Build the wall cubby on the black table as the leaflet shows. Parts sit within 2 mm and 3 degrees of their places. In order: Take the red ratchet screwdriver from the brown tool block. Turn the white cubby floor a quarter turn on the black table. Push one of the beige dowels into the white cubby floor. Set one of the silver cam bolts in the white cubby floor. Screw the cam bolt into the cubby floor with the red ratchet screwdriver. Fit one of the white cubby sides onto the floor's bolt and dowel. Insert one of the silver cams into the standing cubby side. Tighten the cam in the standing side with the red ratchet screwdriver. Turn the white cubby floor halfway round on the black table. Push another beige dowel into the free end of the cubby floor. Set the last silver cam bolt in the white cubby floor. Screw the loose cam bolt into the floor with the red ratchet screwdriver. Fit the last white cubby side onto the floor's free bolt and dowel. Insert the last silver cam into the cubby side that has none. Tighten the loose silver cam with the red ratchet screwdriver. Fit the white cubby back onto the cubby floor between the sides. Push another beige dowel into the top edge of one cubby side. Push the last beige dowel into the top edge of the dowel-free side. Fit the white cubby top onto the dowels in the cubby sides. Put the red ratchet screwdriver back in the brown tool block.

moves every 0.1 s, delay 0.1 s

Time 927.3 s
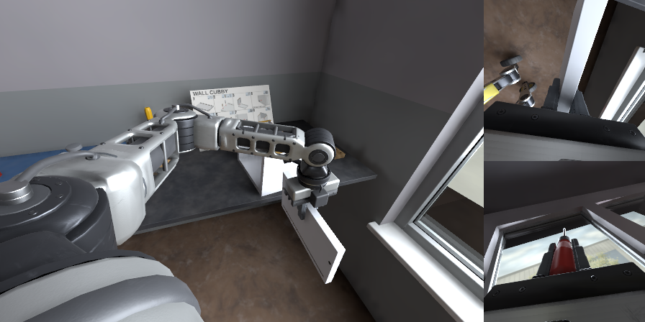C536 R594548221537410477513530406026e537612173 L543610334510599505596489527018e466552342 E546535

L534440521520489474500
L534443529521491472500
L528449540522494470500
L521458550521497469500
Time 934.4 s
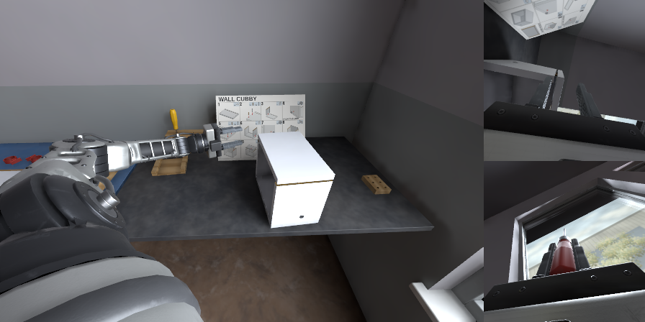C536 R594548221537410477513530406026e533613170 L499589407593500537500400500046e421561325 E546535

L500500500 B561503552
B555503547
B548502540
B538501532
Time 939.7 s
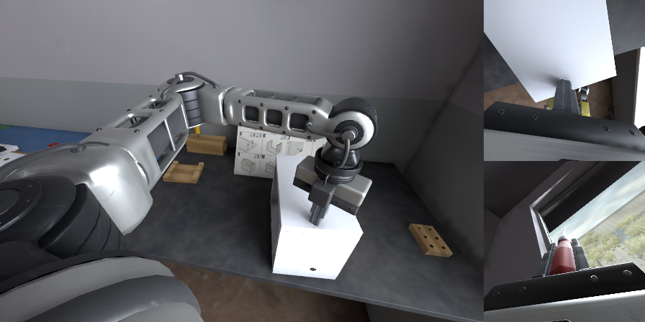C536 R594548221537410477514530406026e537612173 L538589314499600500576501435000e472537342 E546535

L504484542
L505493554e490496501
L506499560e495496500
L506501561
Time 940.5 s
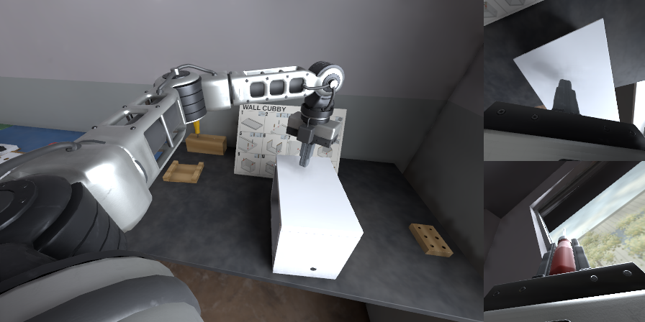C536 R594548221537410477514530406026e537612173 L542584359500600500576500436000e471535342 E546535

L504510530
L502516512
L501518502
L501517500
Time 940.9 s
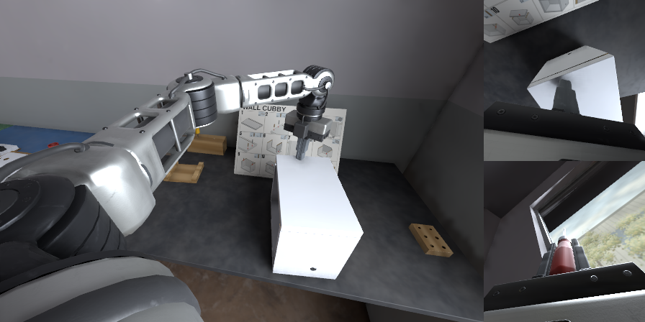C536 R594548221537410477513530406026e537612173 L543589370500600500576500435000e477537342 E546535

L500519499
L500523499
L500524499
L500525499
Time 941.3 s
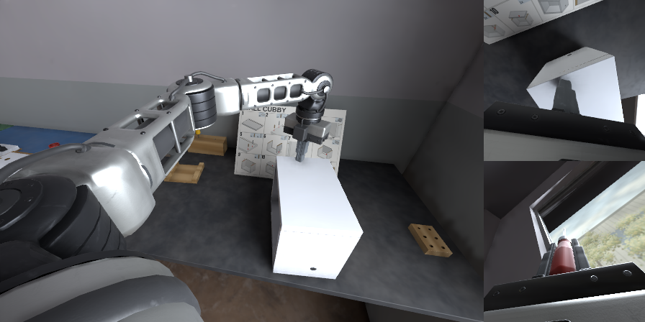C536 R594548221537410476514530406026e538613174 L543590371501600501576500435000e477538343 E546535

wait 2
L500528499
L500530499
L500531499
hold
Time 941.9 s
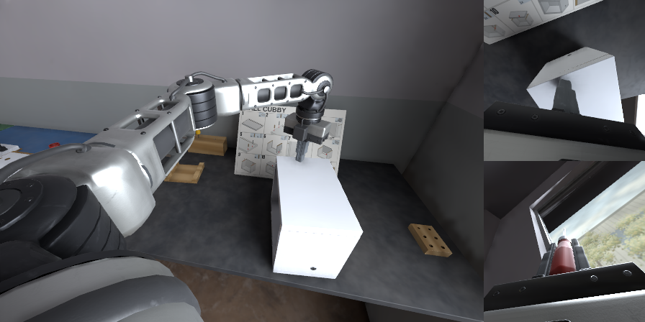C536 R594548221537410476514530406026e538613174 L544590371501600502576500435000e477538343 E546535

hold
L500519499
L500506499498500501540
L501487499499500501540
L502468497500500500533
L502454498
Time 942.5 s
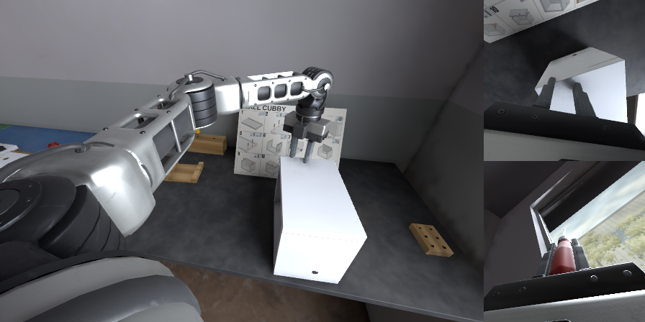C536 R594548221537410477514530406026e537613173 L543589370499600499576500435033e477537341 E546535

L500459499
L500476500
L500492500
hold
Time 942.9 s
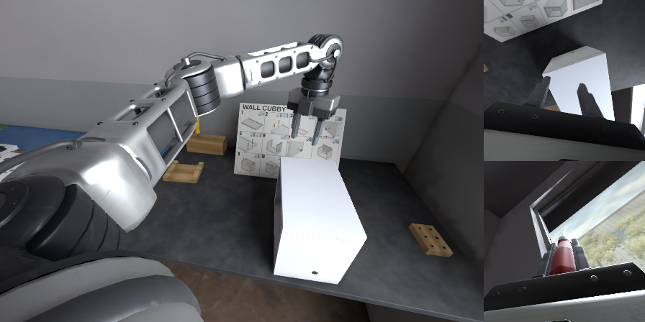C536 R594548221537410477513530406026e537612173 L543572369500600500576500436050e478530341 E546535

hold
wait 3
L499501500
hold
hold
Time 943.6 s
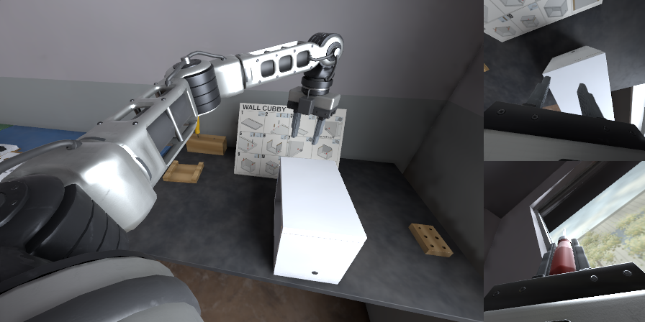C536 R594548221537410477513530406026e537612173 L543572369500600500576500436050e478530341 E546535

hold
B498500503
B494500511
B488500523
L498499500 B482499536
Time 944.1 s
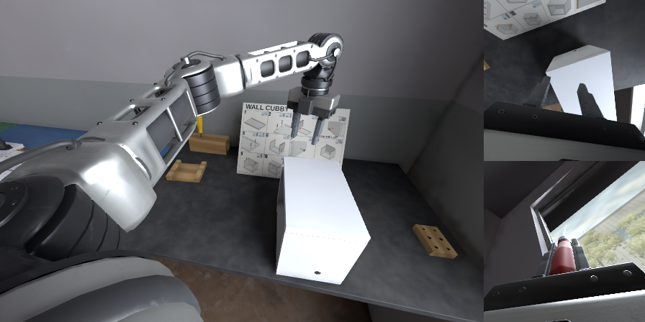C536 R594548221537410477513530406026e537612173 L543572369499600500577501436050e479530341 E546535

B477499548
R499500500 L498500500 B472499558
B468498566
B464498572
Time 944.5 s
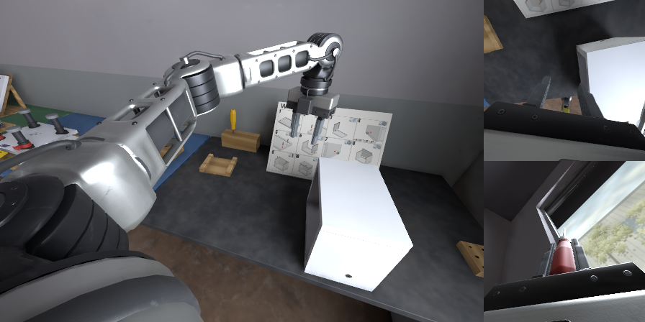C536 R594548221537410477514530406026e537612173 L542573370500600500577500436050e482530342 E546535

R500499500 B462497576
B462497579
R500500500 L499500500 B462497579
L500500500 B463497576
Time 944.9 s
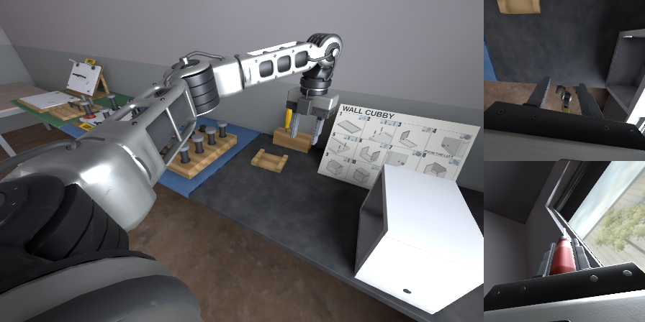C536 R594548221537410476513530406026e537613174 L542572370500600500577500436050e483530343 E546535

B465498571
B469498565
B473498557
R501500500 L501500500 B477499547
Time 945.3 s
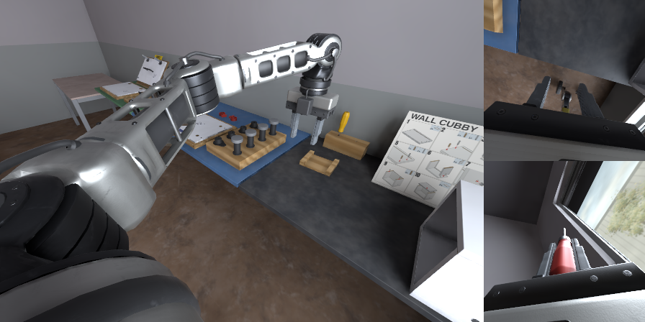C536 R594548221537410476513530406026e537613174 L542572370500600500576500436050e481530342 E546535

R501500499 L502500499 B482500536
B489500524
B495500511
L503501500 B502500506
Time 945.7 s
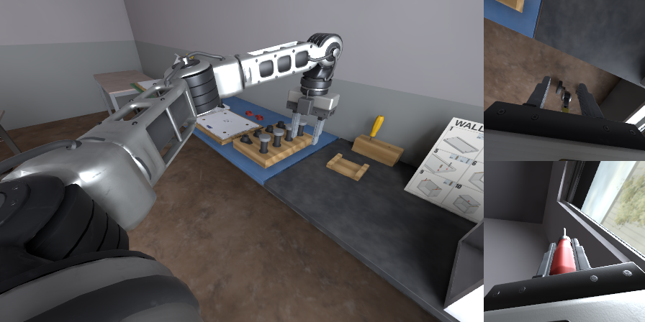C536 R594548221537410477513530406026e537613173 L543572369500600500576500436050e479530341 E546535

R501500499 B509500510
B516500521
R500500501 L499501502 B523501532
R500500502 B529501541
